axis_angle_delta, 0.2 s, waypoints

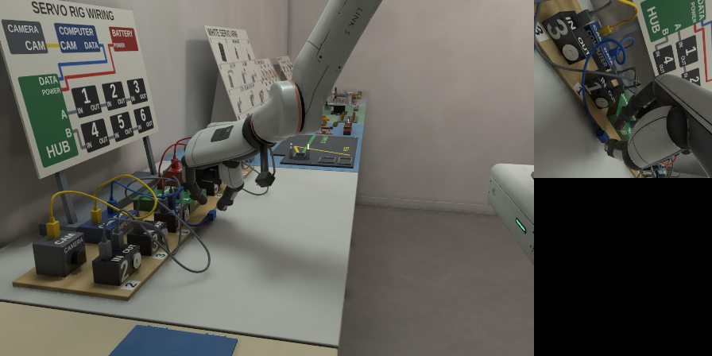R 699 -65 48, 18 -53 -83, 98 4 19, 3, tips 30 45 177, 30 86 178, 8 53 98, -14 52 85, -30 52 79. Base. Camera 402 775 344, 21 -94 -28, -98 -22 1

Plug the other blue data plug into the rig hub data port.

position: 0.1 -0.1 -1.7; rotation: 0.24 -0.57 0.78 1.0; gripper: 0.3; thumb: 0.0 0.0 0.0; index: 0.0 0.0 0.0; middle: 0.0 -0.1 0.1; ring: 0.0 -0.1 0.1; little: 0.2 -0.1 0.1
base: 0.0 0.0 0.0
